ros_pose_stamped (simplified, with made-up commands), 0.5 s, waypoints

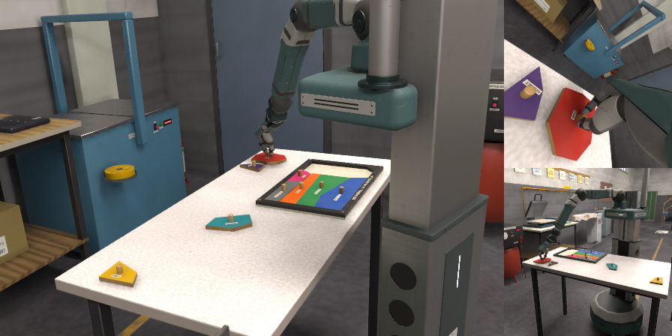R 683 -261 834, -3 -22 -98, 99 -12 0, 2, tips 14 34 125, 17 57 126, 6 45 63. Base. Camera -569 985 1369, 70 -64 -32, -69 -72 -5
pose: {position: {x: 0.6833, y: -0.2610, z: 0.8335}, orientation: {x: 0.743, y: 0.660, z: -0.082, w: 0.073}}
gripper: {position: 0.0018}
thumb: {thumb_x: 0.0140, thumb_y: 0.0342, thumb_z: 0.1247}
index: {index_x: 0.0165, index_y: 0.0573, index_z: 0.1261}
middle: {middle_x: 0.0063, middle_y: 0.0446, middle_z: 0.0630}
base: {forward: 0.0000, left: 0.0000, turn_left: 0.000}

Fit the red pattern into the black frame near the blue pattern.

pose: {position: {x: 0.6825, y: -0.2633, z: 0.8330}, orientation: {x: 0.869, y: 0.493, z: 0.035, w: -0.020}}
gripper: {position: 0.0000}
thumb: {thumb_x: 0.0174, thumb_y: 0.0440, thumb_z: 0.1224}
index: {index_x: 0.0177, index_y: 0.0476, index_z: 0.1230}
middle: {middle_x: 0.0063, middle_y: 0.0448, middle_z: 0.0625}
base: {forward: -0.0002, left: 0.0000, turn_left: 0.000}
